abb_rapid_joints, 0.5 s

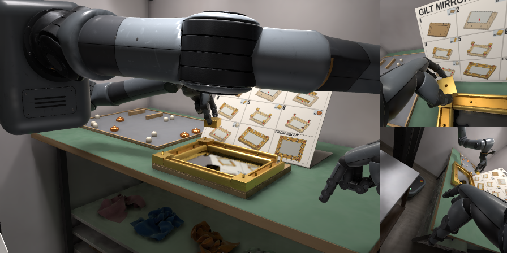R joints 33 87 -38 70 128 -94 -104, 456 -526 104, -1 1 -100, -10 100 1, 71, tips 17 -13 122, 29 105 124, 6 43 75, -13 40 67. L joints 36 35 -45 112 14 -96 105, 602 103 115, 20 -28 -94, -73 -68 5, 25, tips 16 -17 124, 26 -72 125, 6 -45 63, -13 -42 56. Torso joints 626. Base. Camera -112 -860 393, 53 81 -25, 84 -55 1
T_ROB_R: MoveAbsJ [33.3,86.6,-38.0,70.3,128.0,-94.2,-104.5], vmax, fine, tool0;
T_ROB_R: g_MoveTo 70.5;
T_ROB_R: Set_thumb [17.0,-12.8,121.9];
T_ROB_R: Set_index [29.0,105.1,123.8];
T_ROB_R: Set_middle [5.6,43.4,75.1];
T_ROB_R: Set_ring [-13.1,39.9,66.7];
T_ROB_L: MoveAbsJ [35.8,34.9,-44.9,111.8,13.9,-96.0,105.1], vmax, fine, tool0;
T_ROB_L: g_MoveTo 24.7;
T_ROB_L: Set_thumb [16.0,-17.1,123.5];
T_ROB_L: Set_index [25.8,-72.0,125.1];
T_ROB_L: Set_middle [5.6,-44.6,63.4];
T_ROB_L: Set_ring [-13.5,-42.1,56.5];
Set_torso [626.4];
Set_base [0.0,0.0,0.0];

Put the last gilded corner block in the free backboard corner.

T_ROB_R: MoveAbsJ [33.3,86.5,-38.0,70.2,128.0,-94.3,-104.6], vmax, fine, tool0;
T_ROB_R: g_MoveTo 69.9;
T_ROB_R: Set_thumb [17.1,-12.5,122.1];
T_ROB_R: Set_index [28.8,104.8,123.8];
T_ROB_R: Set_middle [5.6,43.4,75.0];
T_ROB_R: Set_ring [-13.1,39.9,66.6];
T_ROB_L: MoveAbsJ [47.3,21.2,-52.8,97.3,14.2,-92.8,104.8], vmax, fine, tool0;
T_ROB_L: g_MoveTo 9.6;
T_ROB_L: Set_thumb [19.1,-35.9,120.4];
T_ROB_L: Set_index [24.3,-54.2,120.4];
T_ROB_L: Set_middle [5.6,-44.6,63.8];
T_ROB_L: Set_ring [-13.3,-41.7,56.8];
